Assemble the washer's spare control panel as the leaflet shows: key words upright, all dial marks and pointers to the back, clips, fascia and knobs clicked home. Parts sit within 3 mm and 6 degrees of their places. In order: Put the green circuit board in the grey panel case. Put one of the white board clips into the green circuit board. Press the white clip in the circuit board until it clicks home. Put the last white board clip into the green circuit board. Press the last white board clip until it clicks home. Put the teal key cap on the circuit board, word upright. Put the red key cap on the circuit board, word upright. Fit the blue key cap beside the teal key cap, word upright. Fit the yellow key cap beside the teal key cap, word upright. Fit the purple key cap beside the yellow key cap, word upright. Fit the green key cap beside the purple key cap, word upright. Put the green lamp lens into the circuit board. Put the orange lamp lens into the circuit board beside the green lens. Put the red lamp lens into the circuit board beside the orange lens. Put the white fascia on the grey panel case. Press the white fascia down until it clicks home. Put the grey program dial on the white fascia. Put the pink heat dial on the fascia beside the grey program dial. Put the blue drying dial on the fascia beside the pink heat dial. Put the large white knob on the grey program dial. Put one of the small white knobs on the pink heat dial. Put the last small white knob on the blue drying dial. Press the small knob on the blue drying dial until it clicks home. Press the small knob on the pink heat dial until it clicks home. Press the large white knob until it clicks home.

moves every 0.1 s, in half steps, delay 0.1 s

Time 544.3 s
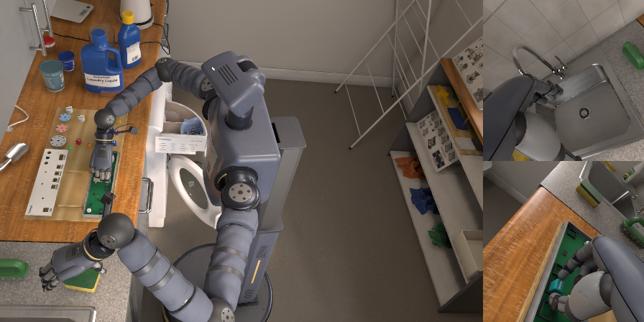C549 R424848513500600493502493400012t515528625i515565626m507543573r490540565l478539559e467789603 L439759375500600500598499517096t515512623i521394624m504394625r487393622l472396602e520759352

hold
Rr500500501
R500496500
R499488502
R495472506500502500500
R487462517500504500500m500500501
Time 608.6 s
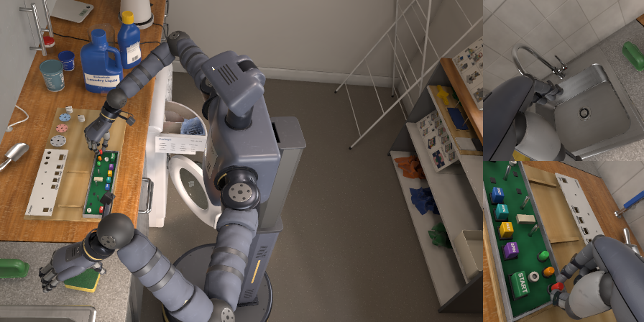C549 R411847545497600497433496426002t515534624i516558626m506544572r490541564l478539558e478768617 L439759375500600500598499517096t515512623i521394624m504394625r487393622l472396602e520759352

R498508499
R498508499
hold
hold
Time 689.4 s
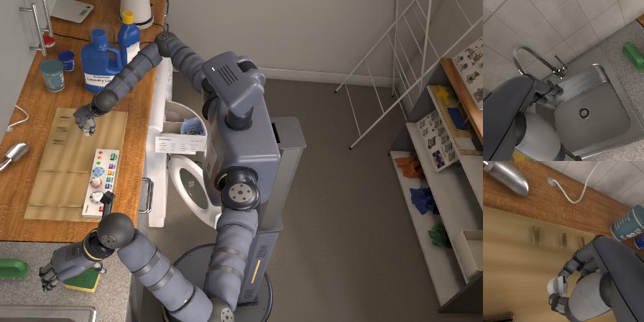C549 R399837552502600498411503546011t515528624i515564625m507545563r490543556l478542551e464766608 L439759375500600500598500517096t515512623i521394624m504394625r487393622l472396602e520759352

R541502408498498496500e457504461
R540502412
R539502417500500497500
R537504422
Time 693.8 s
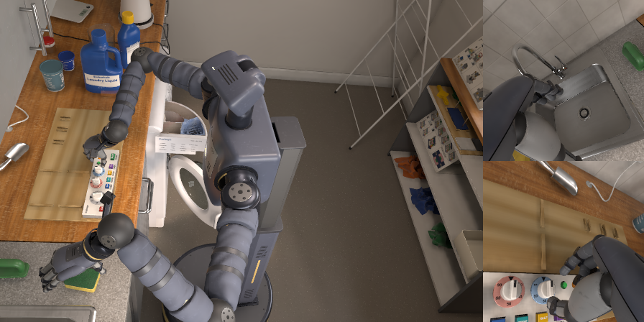C549 R414836521506600497411507544018t532530625i515584626m506542583r490539569l479539561e448770590 L439759375500600500598499517096t515512623i521394624m504394625r487393622l472396602e520759352

Rt547554468i508560478m497581544r494552554l492520539
Rt521561456i508546476m499602516r492596531l483562537
Rt493551461i509526480m500579487r494595497l480578512
Rt488528478r498558477l484561489
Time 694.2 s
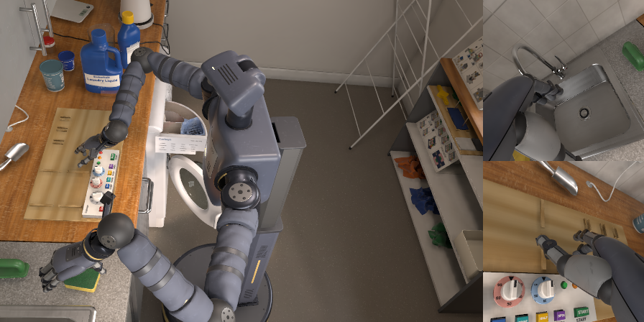C549 R413836521506600497411507544030t564597578i525640601m504645611r482635607l460605599e448770590 L439759375500600500598499517096t515512623i521394624m504394625r487393622l472396602e520759352

Rt493510492i502500500m501507494r500516489l494526485
Rt498493507i494478518m500479512r500495504l498505495
Rt493478513i490444529m499431515r502456521l502483510
Rt482464513i493419522m501403482r506413502l512442511
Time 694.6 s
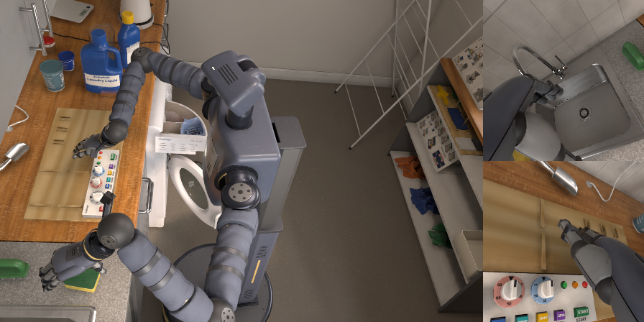C549 R414836521506600497411507544011t558594583i520619617m504621622r483630611l458615592e448770590 L439759375500600500598499517096t515512623i521394624m504394625r487393622l472396602e520759352

Rt470456501i497429507m502422455r507411465l519424481
Rt471463495i500461498m503464454r505443449l517442459
Rt481477493m501493477l511477464
Rt490489496i500497499m500499492
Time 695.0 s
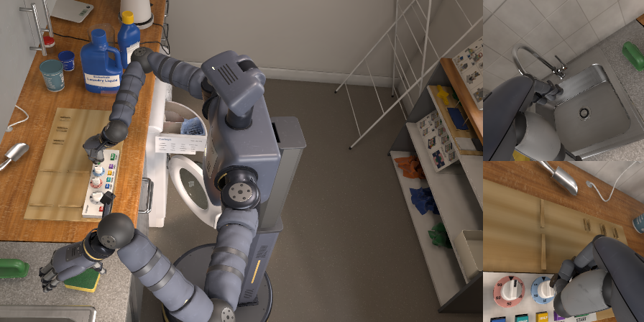C549 R414836521506600497411507544000t526549584i517553626m506544577r490540572l477539565e448770590 L439759375500600500598499517096t515512623i521394624m504394625r487393622l472396602e520759352

Rt497497498r500500494l500500495
R502504501502500504500t497497498i500496499
R502510504505500509500i501496499
R503516502505500509500i500498499e495502494
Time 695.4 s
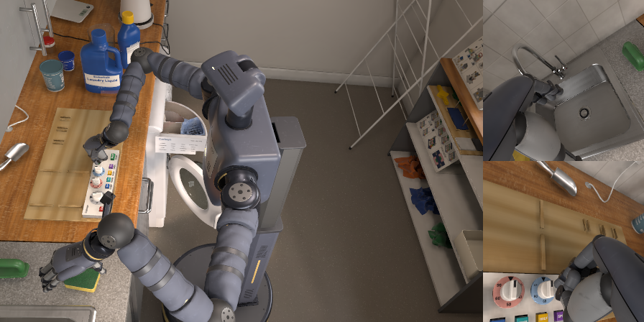C549 R414838522502600499410502544000t521544580i517548625m506544574r490540566l477539560e448771589 L439759375500600500598499517096t515512623i521394624m504394625r487393622l472396602e520759352

R502518501502500507500i500499500
R500518500
R502518501
R502522501i500500501
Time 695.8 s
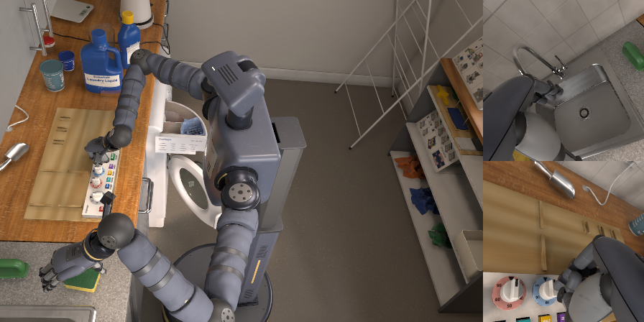C549 R413840522499600499410499544000t521544580i518546624m506544574r490540566l477539560e447772589 L439758375500600500598500517096t515512623i521394624m504394625r487393622l472396602e520759352

R503528502
R504530501i499504501
R504530501i500503501
R504522501t500501500i499506502
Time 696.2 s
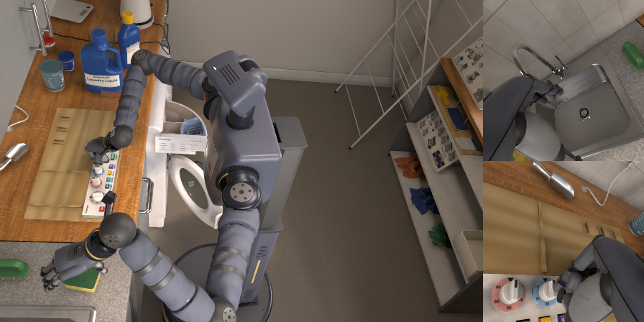C549 R413840522497600499411498545000t521543581i518544623m506544574r490540566l477539560e448772589 L440758375500600500598500517096t515512623i521394624m504394625r487393622l472396602e520759352

R506506499i499508503
R503492500
R502480501i499505502
R499476502
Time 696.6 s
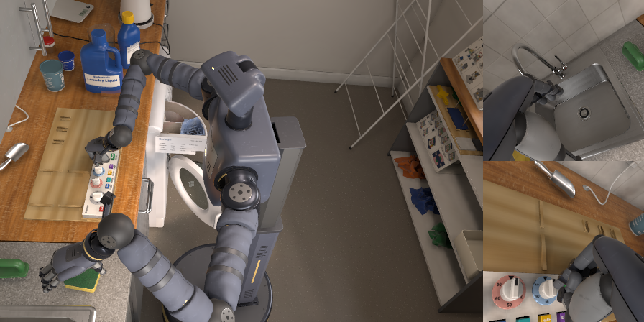C549 R413838522500600500410500544000t521544580i517551625m506544574r490540566l477539560e448771589 L439759375501600500598499517096t515512623i521394624m504394625r487393622l472396602e520759352

R502486501i500498499
R503496500i500497499
hold
Ri500498500
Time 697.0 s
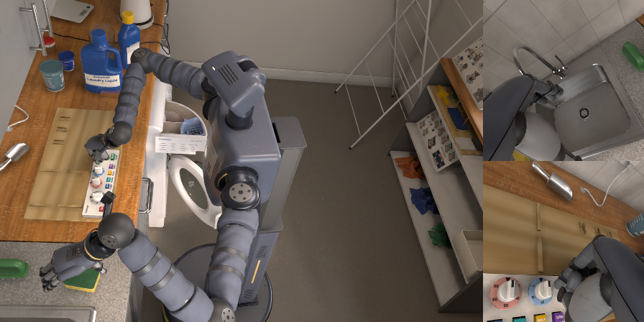C549 R414836522500600500410500544000t521544580i517548625m506544574r490540566l477539560e448771589 L439758375500600500598500517096t515512623i521394624m504394625r487393622l472396602e520759352

R500500487i500499500
R501500466e480502467
R504502445e470504447
R503504434
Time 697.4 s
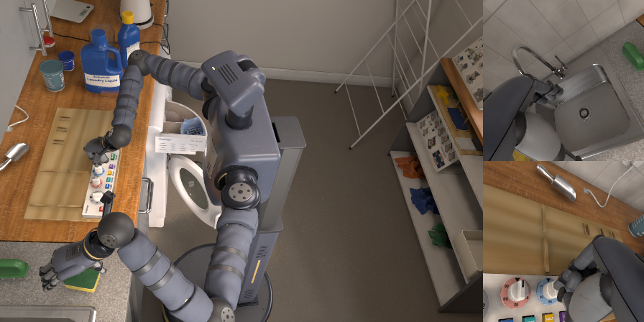C549 R414836515500600500410500544000t521544580i517547624m506544574r490540566l477539560e444771583 L439758375500600500598500517096t515512623i521394624m504394625r487393622l472396602e520759352

R502510446
R502516474
R501520496
R500522503
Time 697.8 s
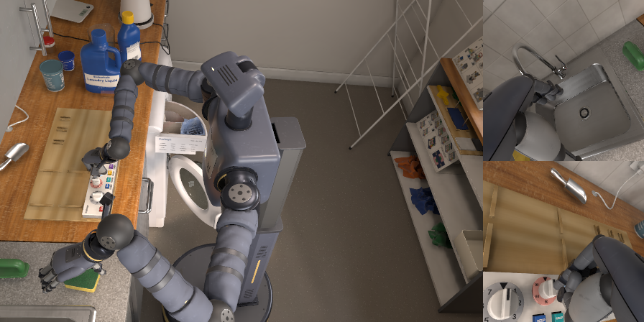C549 R414839508499600500410499545000t521544580i517546624m506544574r490540566l477539560e441774576 L439759375500600500598499517096t515512623i521394624m504394625r487393622l472396602e520759352

R502522501
R504528501i500503501
R504532501i499504501
hold
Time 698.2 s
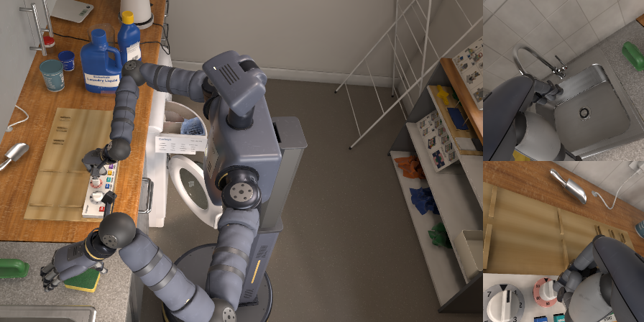C549 R414840508497600499411498545000t521544580i518544623m506544574r490540566l477539560e441775576 L440758375500600500598500517096t515512623i521394624m504394625r487393622l472396602e520759352

R506522499i499504501
R506508499
R506494499i499504502e497488500
R504480501i499505502
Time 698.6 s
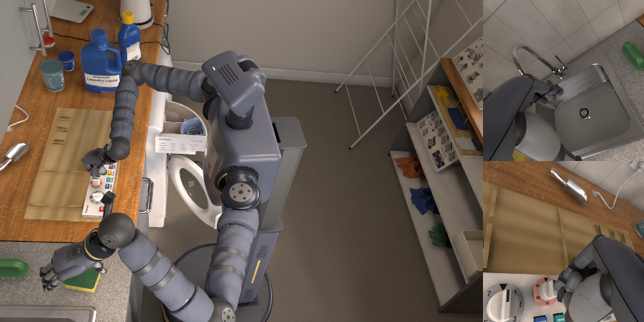C549 R414839508500600500410500544000t521544580i517548624m506544574r490540566l477539560e441774576 L439759375501600500598499517096t515512623i521394624m504394625r487393622l472396602e520759352

R502476501i500501501
R502486501
Ri500498499
hold
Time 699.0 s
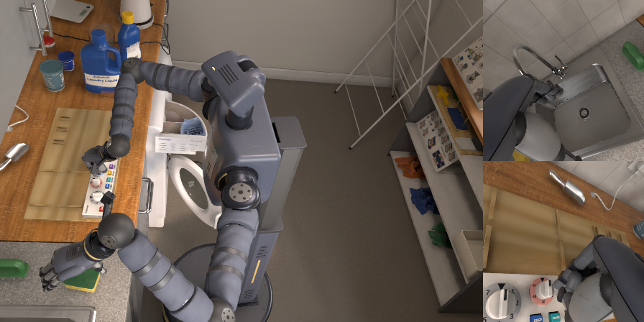C549 R415836508500600500410500544000t521544580i517547624m506544574r490540566l477539560e441772576 L439758375500600500598500517096t515512623i521394624m504394625r487393622l472396602e520759352

hold
R506500476
R515500451i500502501
R521502433
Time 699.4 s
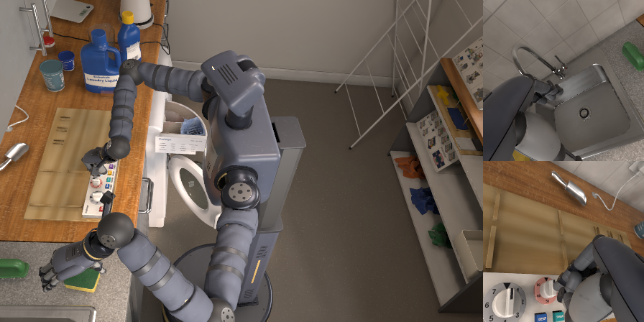C549 R416836503500600500410500544000t521544580i518546624m506544574r490540566l477539560e439774571 L439758375500600500598499517096t515512623i521394624m504394625r487393622l472396602e520759352

R522504429e482514425
R513512450e489510446
R506520479
R503522500
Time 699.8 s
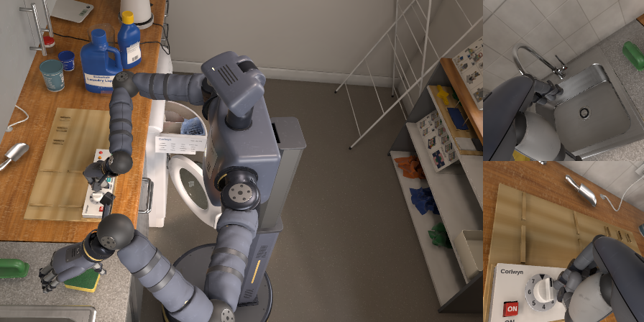C549 R419839492500600500410500544000t521544580i518548625m506544574r490540566l477539560e437776561 L439759375500600500598499517096t515512623i521394624m504394625r487393622l472396602e520759352

R502522504
R502526504
R503532502
R504532501i499504501
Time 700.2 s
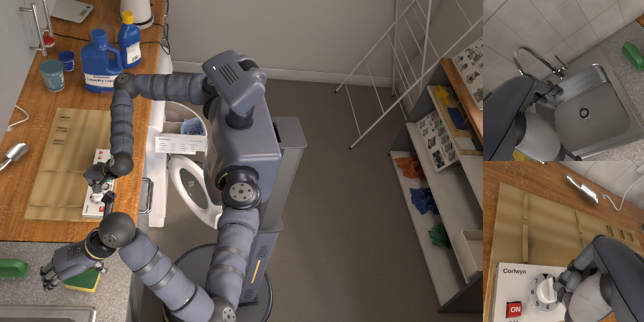C549 R418840493498600499411498545000t521544580i518544623m506544574r490540566l477539560e437778561 L440758375500600500598500517096t515512623i521394624m504394625r487393622l472396602e520759352

R504528501
R504516501i499504501
R504500501
R503486502i499505502
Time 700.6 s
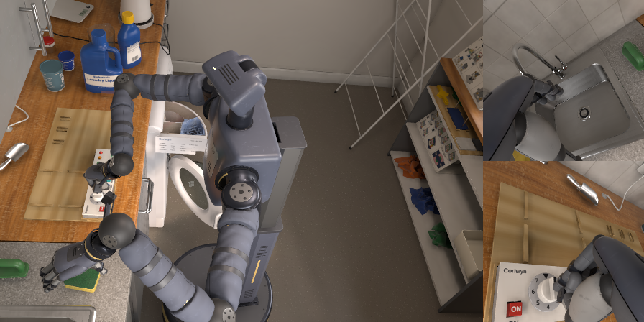C549 R419840492500600500410500544000t521544580i518546624m506544574r490540566l477539560e437778561 L439759375501600500598499517096t515512623i521394624m504394625r487393622l472396602e520759352

R502476501e496482502
R502478501i499503501
Ri500501500
Ri500499500
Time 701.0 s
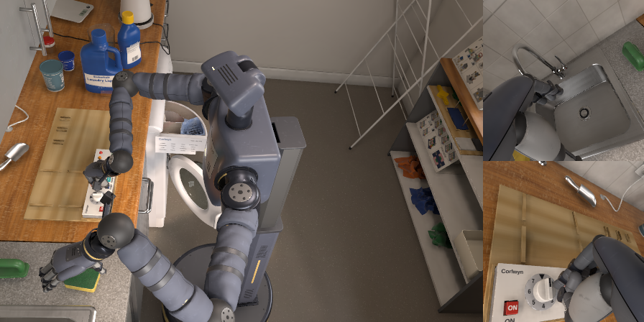C549 R419836493500600500410500544000t521544580i517547624m506544574r490540566l477539560e436775561 L439758375500600500598500517096t515512623i521394624m504394625r487393622l472396602e520759352

hold
hold
hold
R500480500
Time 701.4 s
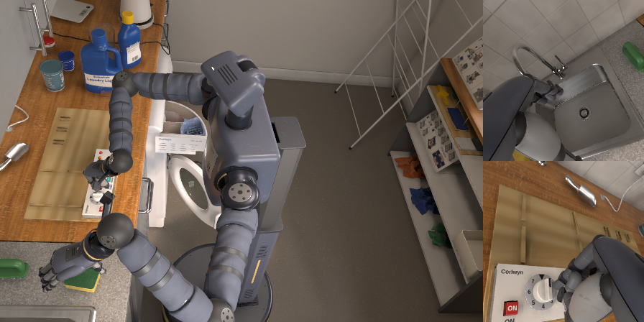C549 R419836493500600500410500544000t521544580i517548625m506544574r490540566l477539560e436775561 L439759375500600500598499517096t515512623i521394624m504394625r487393622l472396602e520759352

R500458503500498500500
R501440516500484500500
R501436531500466500500
R502446547500452500500e523448591
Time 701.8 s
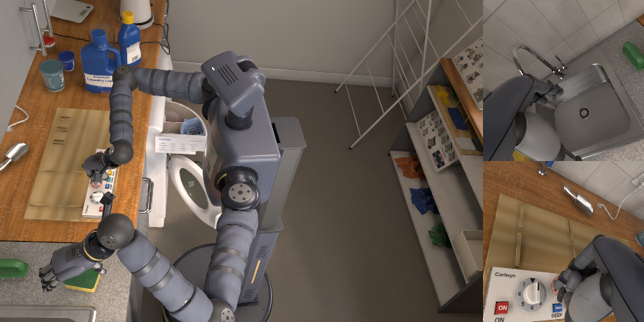C549 R419825496500600500405500533000t521544580i517548625m506544574r490540566l477539560e437769568 L439759375501600500598499517096t515512623i521394624m504394625r487393622l472396602e520759352

R503462555501444498500
R502470557501440498500
R500472556498440499500
R501472554498440499500
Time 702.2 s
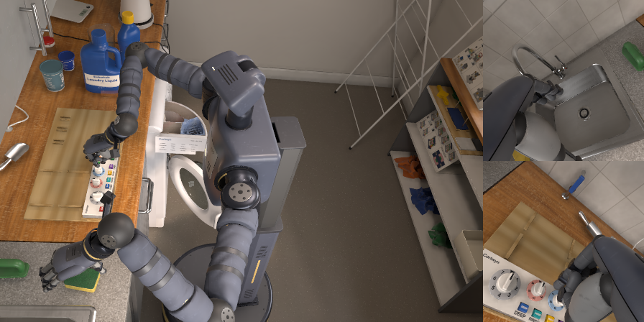C549 R419818508500600500401500489000t521544580i517548625m506544574r490540566l477539560e448761591 L439759375500600500598499517096t515512623i521394624m504394625r487393622l472396602e520759352

R501472554500440500500
R503472555500440500500e584480585 Le501500498
R503474555500442500500e582482571
R501478548500450500500e567490551
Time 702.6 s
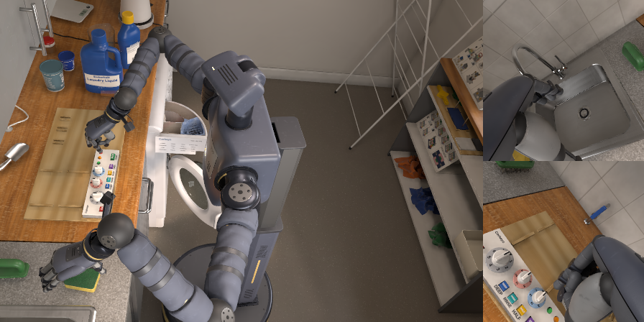C549 R420811521500600501417500444000t521544580i517548625m506544574r490540566l477539560e465757610 L439758375500600500598499517096t515512623i521394624m504394625r487393622l472396602e520759352

R499482534500460500500e547494531
R499490517498478499500
hold
R497500500500498500500
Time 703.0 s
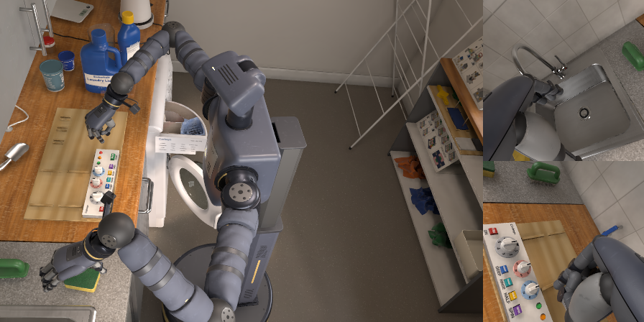C549 R420809524500600500426500433000t521544580i517548625m506544574r490540566l477539560e472756614 L439759375500600500598500517096t515512623i521394624m504394625r487393622l472396602e520759352

hold
R502500501
hold
hold
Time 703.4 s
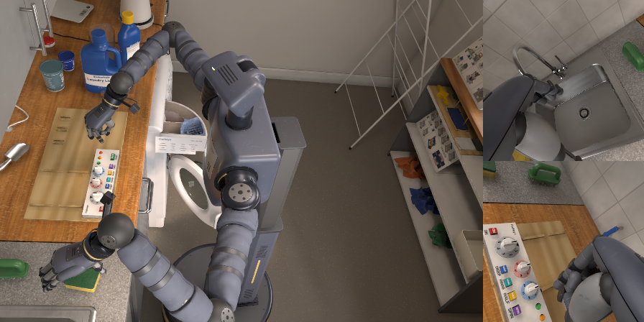C549 R420809524500600500426500432000t521544580i517548625m506544574r490540566l477539560e472756614 L439759375500600500598500517096t515512623i521394624m504394625r487393622l472396602e520759352

Rt500500502i500503501m500500501
Rt499498518i499517504m500501512r500499505l501500501
Rt497481538i500532504m499512533r500501524l501498514
Rt495458541i503549500m498541547r498527550l499510538
Rt496448525i504537498m498554539r497554550l494543546
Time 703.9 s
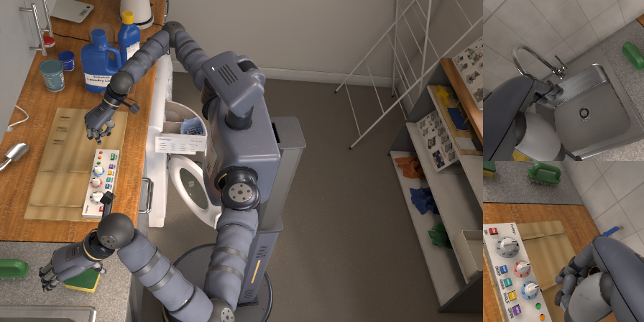C549 R420809524500600500426500432022t518528617i517577629m505555608r490541593l478536576e472756614 L439759375500600500598499517096t515512623i521394624m504394625r487393622l472396602e520759352

Ri504527496m499545518r497564529l493562529
Rt499481498i502513497m500525502r500538507l495554505
Rt499493498i501507498m500513499r501517498l500525495
Rr501507499l501508496
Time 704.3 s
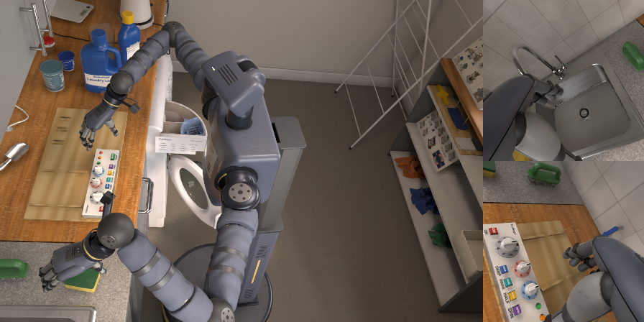C549 R420809524500600500426500432096t515490624i521604625m504602625r487601622l472600605e472756614 L439759375500600500598499517096t515512623i521394624m504394625r487393622l472396602e520759352

Rr500506499l500504498
hold
Rl500503499
hold
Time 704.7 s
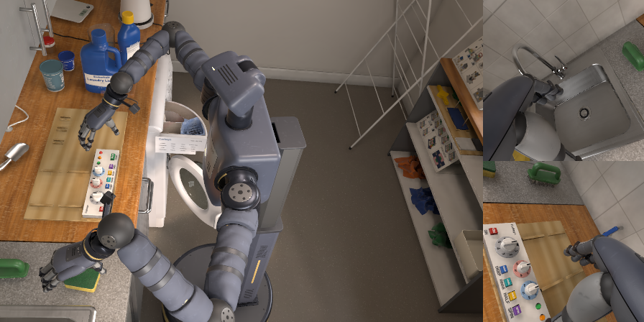C549 R420809524500600500426500432096t515488623i521606624m504606626r488607621l472604602e472756614 L439759375500600500598499517096t515512623i521394624m504394625r487393622l472396602e520759352

hold
hold
hold
hold
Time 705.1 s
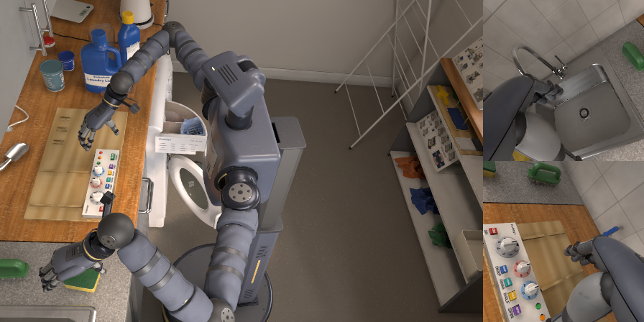C549 R420809524500600500426500432096t515488623i521606624m504606626r488607621l472603603e472756614 L439759375500600500598499517096t515512623i521394624m504394625r487393622l472396602e520759352

hold
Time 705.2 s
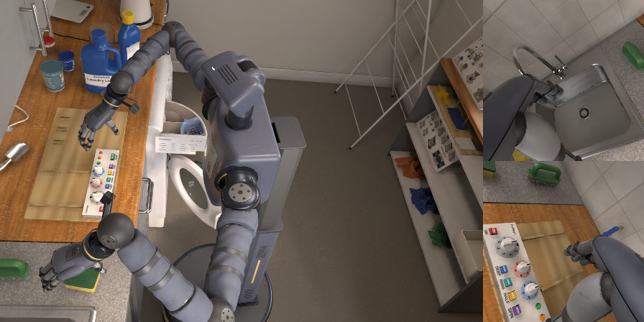C549 R420809524500600500426500432096t515488623i521606624m504606626r488607621l472603603e472756614 L439759375500600500598499517096t515512623i521394624m504394625r487393622l472396602e520759352

hold
hold
hold
hold
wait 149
done
